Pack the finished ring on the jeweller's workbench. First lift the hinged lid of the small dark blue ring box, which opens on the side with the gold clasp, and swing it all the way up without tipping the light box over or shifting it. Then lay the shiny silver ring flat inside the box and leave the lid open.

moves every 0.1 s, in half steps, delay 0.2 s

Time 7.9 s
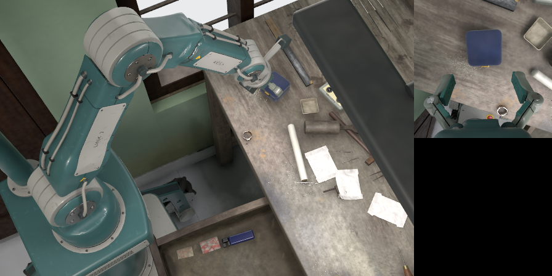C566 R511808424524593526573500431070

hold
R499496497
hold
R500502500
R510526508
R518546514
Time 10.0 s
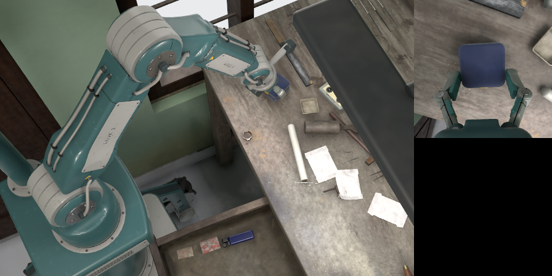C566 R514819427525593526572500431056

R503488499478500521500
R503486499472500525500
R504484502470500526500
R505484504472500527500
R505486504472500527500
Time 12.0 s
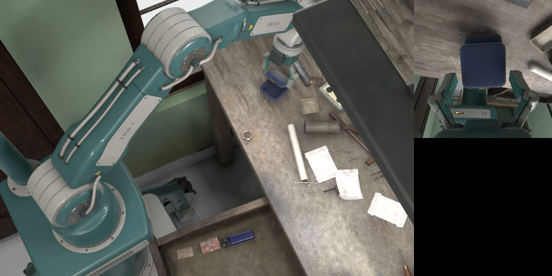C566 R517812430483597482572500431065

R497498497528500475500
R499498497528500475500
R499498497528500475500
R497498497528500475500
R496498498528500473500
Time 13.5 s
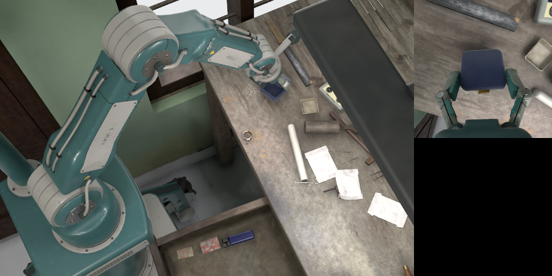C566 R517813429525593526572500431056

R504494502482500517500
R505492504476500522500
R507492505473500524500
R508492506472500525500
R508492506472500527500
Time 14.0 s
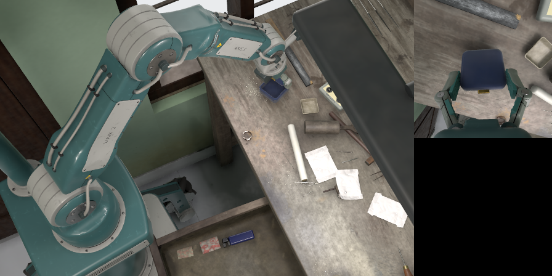C566 R518812431512598513572500431056

R510492508472500527500
R510494508472502527500
R508494506472502527500
R508496506471500529500
R508498507473500530500
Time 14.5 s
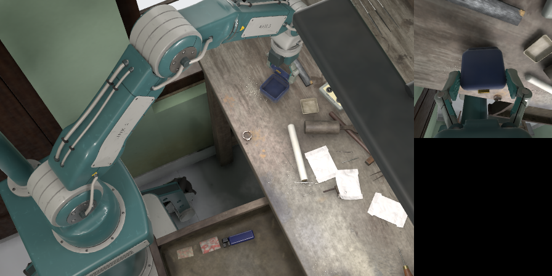C566 R520811433488598486572499431056

R506500507475500524514
R503498503485500515500
hold
hold
hold
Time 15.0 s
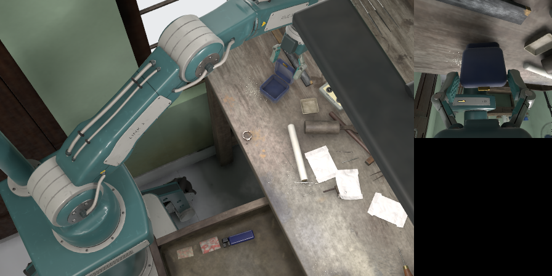C566 R522811435468589467572500431070

hold
R484490481508488497500
R468484461516476493500
R460482451521470491500
R459486447521470491463
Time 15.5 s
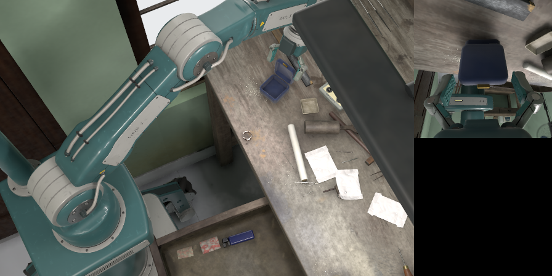C566 R519810431473591470578502437070

R460488445521470491500
R463494444521470491500
R465498443521470491500
R468502441520470493500
R469506440520468493500
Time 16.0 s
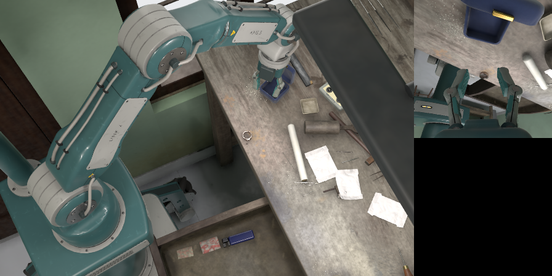C566 R508809415489598485594505465033

R470508440521468491500
R470512440521470491500
R472514441520470493500
R476512447518474494500
R483508458515478495500
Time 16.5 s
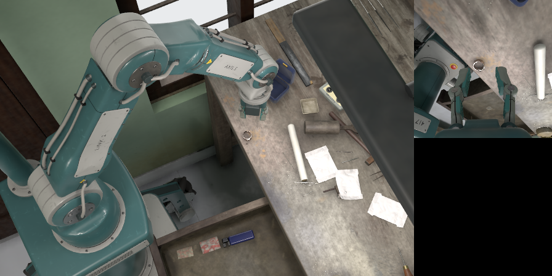C566 R501812401498600500600502491033

R490504477508488497500
R495500491503496499500
R499498497
hold
R500500500
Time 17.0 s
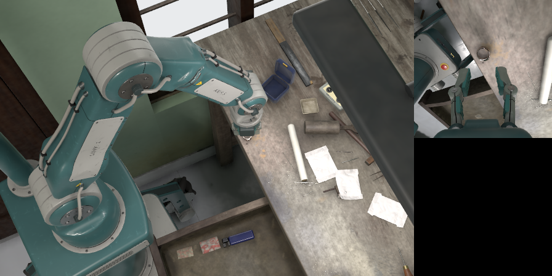C566 R499814396500600507600500501033

R498520506
R498540510
R499542508
R498530504
R497518501
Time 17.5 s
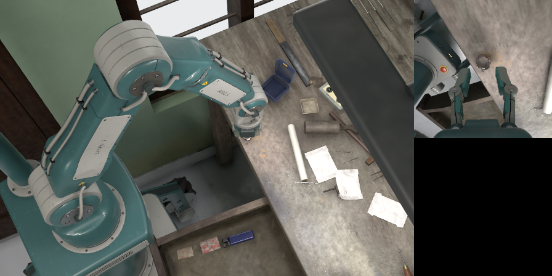C566 R499821397500600506600500501033

R500508500
hold
R499498497
R499498497502500501483
hold
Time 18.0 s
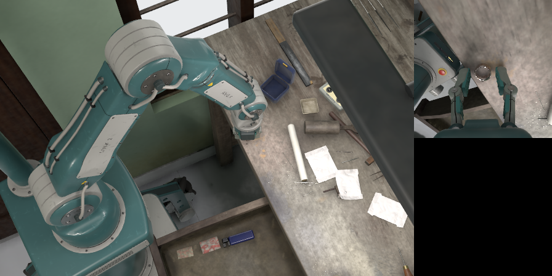C566 R499824398500600507600500501033

hold
R498496499
R498494499
R501482503501500498492
R505466509
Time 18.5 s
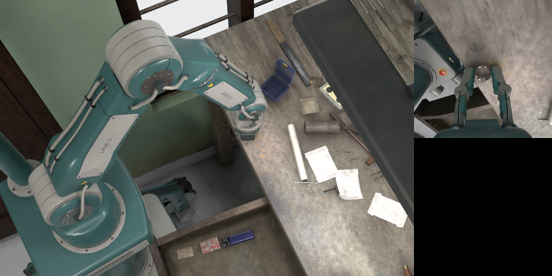C566 R499823398500600507600500501021

R515456526
R529454546
R535466562
R538480570
R540494571500500500500
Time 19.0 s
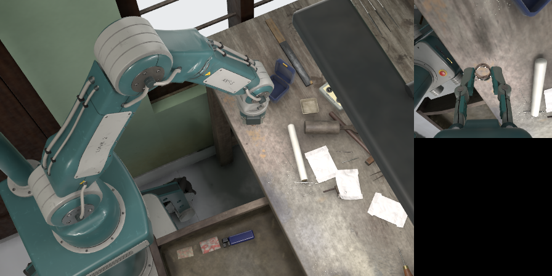C566 R504814407500600507600500501021

R540500571
R535504562500500500500
R529506551
R522506537
R514504525
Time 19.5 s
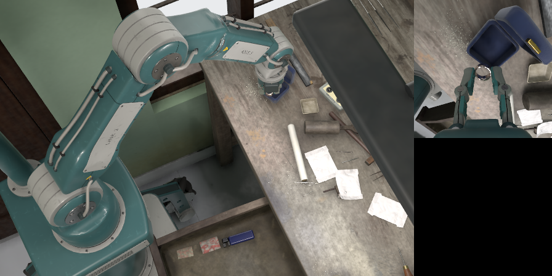C566 R514815425500600507600500501021

hold
R502498501
hold
hold
R499498497
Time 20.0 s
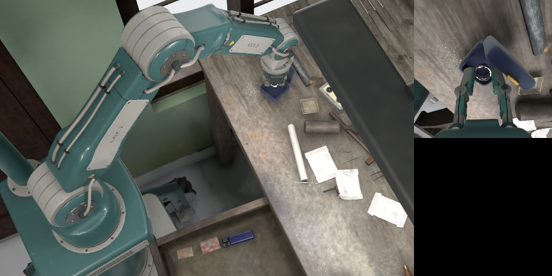C566 R516816429500600507600500501021

R500502496
R500506496
R500508496
R499508497
R499508497
R499508497
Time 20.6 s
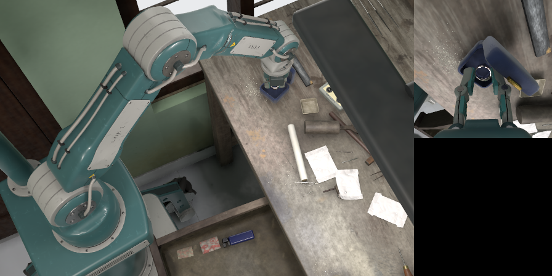C566 R516818428500600507600500501021

R499508497
R501508498
R501508498
R499508497
R499506497
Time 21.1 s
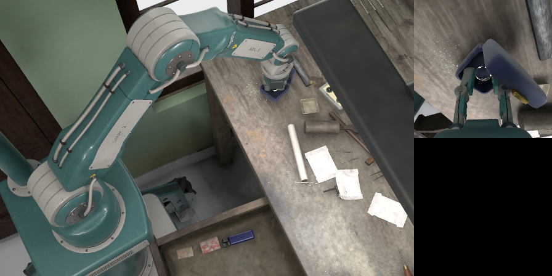C566 R516821428500600507600500501021

R499504497
hold
hold
hold
hold
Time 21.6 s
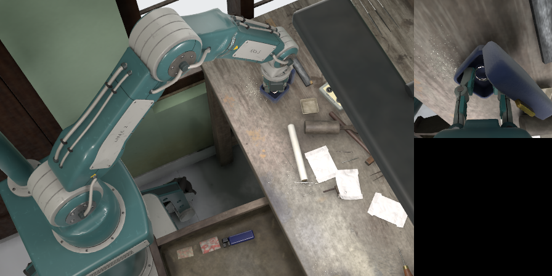C566 R516823428500600507600500501021

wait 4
R501496498500500500510
R501496498500500500504
R498494499
R498488499
R499476497
R499460497
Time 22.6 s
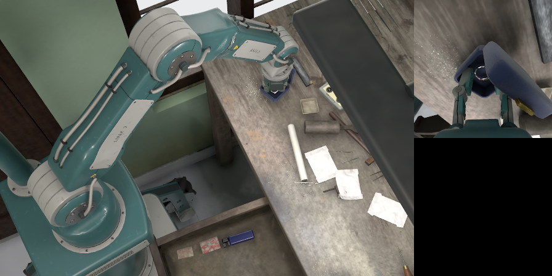C566 R516821429500600507600500501025

R498444495
R493426491
R487414484500500500540
R479412476500500500540
R475422472500500500540
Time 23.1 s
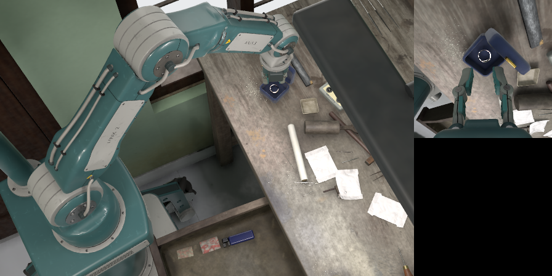C566 R515806427500600507600500501027

R476442475500500500531
R482462480
hold
R497494497
hold
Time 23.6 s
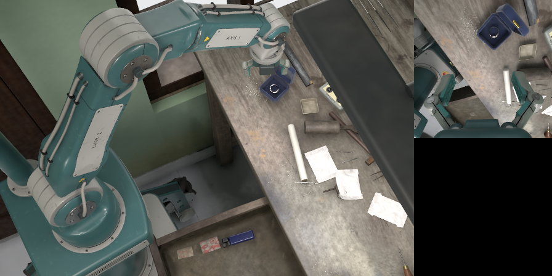C566 R510793422500600507600500501070

hold
hold
hold
hold
hold
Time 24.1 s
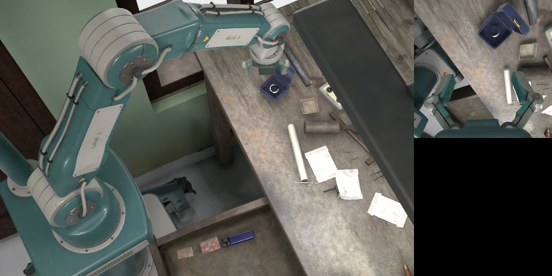C566 R510793422500600507600500501070

hold
hold
hold
hold
hold
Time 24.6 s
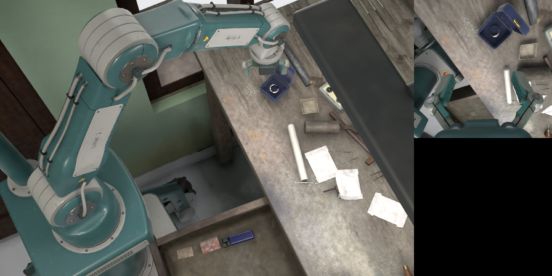C566 R510793422500600507600500501070

done
